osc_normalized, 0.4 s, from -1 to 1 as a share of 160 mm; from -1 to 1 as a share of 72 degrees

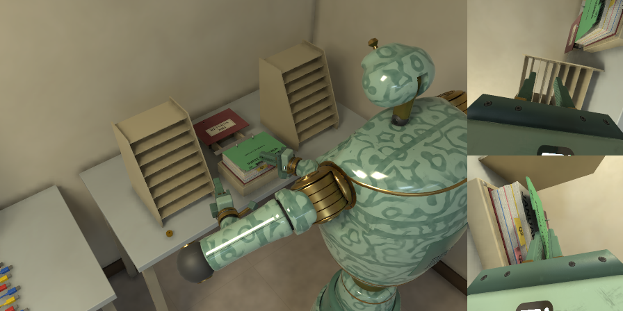R 551 5 912, 93 36 -12, 13 1 99, 13. L 449 274 1014, 94 -33 0, 0 -1 -100, 37. Base. Camera -390 722 2041, 62 -38 -69, -57 -82 -6

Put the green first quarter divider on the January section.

[-0.117, -0.005, -0.003, 0.000, 0.000, 0.000, 0.77, -0.001, -0.003, 0.003, 0.000, 0.000, 0.000, -0.81, 0.000, 0.000, 0.000]
